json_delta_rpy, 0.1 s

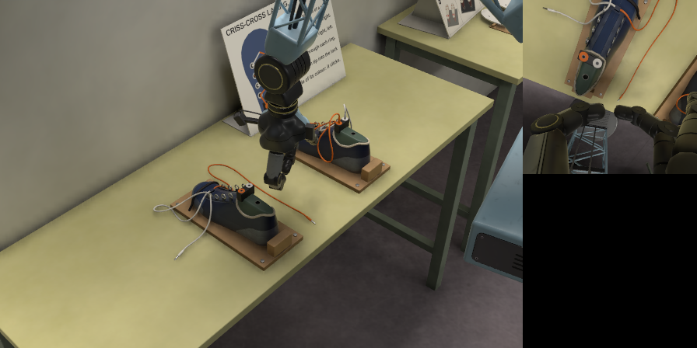R 614 -11 157, 1 -4 -100, 19 -98 4, 13, tips 0 -19 158, 30 124 157, 0 17 160, -30 125 157. Base. Camera 60 969 1087, 41 -66 -63, -86 -52 -2

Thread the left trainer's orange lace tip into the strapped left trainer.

{"arm": {"position": {"x": -8.6, "y": -10.7, "z": -15.7}, "rotation": {"roll": 0.1, "pitch": -0.3, "yaw": -4.7}}}
